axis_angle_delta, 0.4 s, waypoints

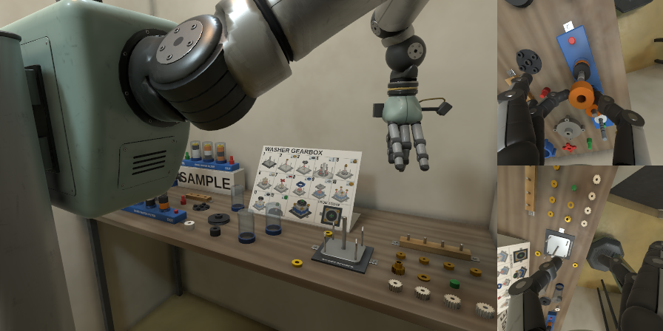R 520 -405 1140, -1 -1 -100, -93 -37 1, 56, tips 0 -38 145, 23 101 131, 0 35 147, -23 102 129. L 525 457 974, 4 -1 -100, -92 39 -4, 31, tips 0 27 145, 23 -79 145, 0 -22 146, -23 -77 146. Base. Camera -210 -489 1291, 80 55 -22, 56 -83 -3

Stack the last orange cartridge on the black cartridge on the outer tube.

right rotation: 0.91 -0.42 0.03 0.1; gripper: 5.6; thumb: 0.0 0.0 0.0; index: 0.0 0.2 -0.1; middle: 0.0 0.0 0.0; ring: 0.0 0.0 0.0
left position: -0.2 -0.9 -0.1; gripper: 1.6; thumb: 0.0 -1.3 -0.4; index: 0.0 0.0 0.0; middle: 0.0 1.9 -0.7; ring: 0.0 0.0 0.0
base: 0.0 0.0 0.0
